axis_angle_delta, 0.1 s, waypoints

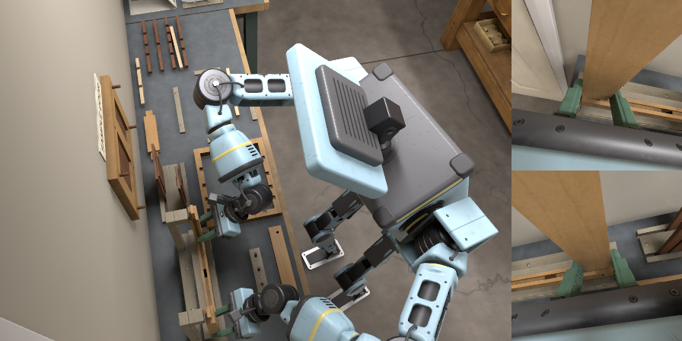R 545 -118 144, 75 -20 -64, -25 -97 0, 40. L 616 133 144, 74 -21 -64, -27 -96 0, 40. Base. Camera 636 384 1374, -23 -43 -87, -88 47 0

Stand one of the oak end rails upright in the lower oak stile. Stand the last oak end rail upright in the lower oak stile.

right position: 0.1 -0.1 -0.7; rotation: -0.08 -0.28 -0.96 0.4; gripper: 3.0
left position: 0.0 -0.1 -0.7; rotation: -0.05 -0.12 -0.99 0.5; gripper: 0.0
base: 0.0 0.0 0.0
